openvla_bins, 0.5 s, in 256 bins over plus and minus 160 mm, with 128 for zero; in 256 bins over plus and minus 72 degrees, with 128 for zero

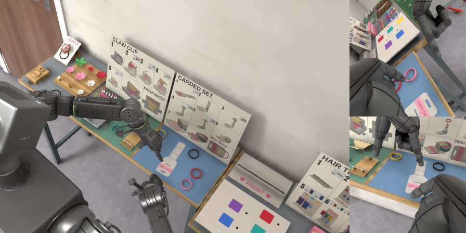R -114 245 1268, -55 29 78, 59 -53 61, 60, tips 13 -11 103, 13 89 104, 5 36 63, -8 34 56, -18 32 50. L -90 139 1338, -7 60 79, -84 -46 28, 61, tips 13 11 103, 13 -89 104, 5 -37 62, -8 -33 56, -18 -32 50. Base. Camera 1275, 7 -60 -79

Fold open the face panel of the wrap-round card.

129 128 128 128 128 128 193 128 128 128 128 128 128 128 128 128 128 128 128 128 128 128 129 128 128 128 128 128 192 128 128 128 128 128 128 128 128 128 128 128 128 128 128 128 212 101 130
